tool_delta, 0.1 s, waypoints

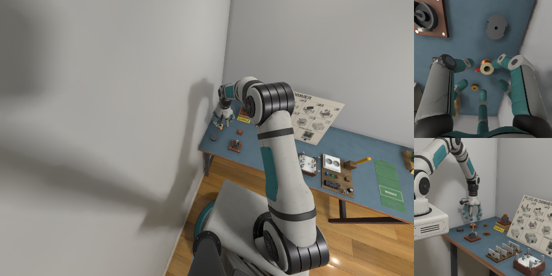R 102 802 577, 1 100 -1, -34 1 94, 65, tips 0 -41 147, 38 -13 146, 24 33 147, -24 33 147, -39 -13 147. Base. Camera 1738, 0 87 49, 100 0 0

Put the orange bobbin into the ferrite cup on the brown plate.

R501513508499500493500t500500500i500500501m500500500r500500500l500500500 B500500500
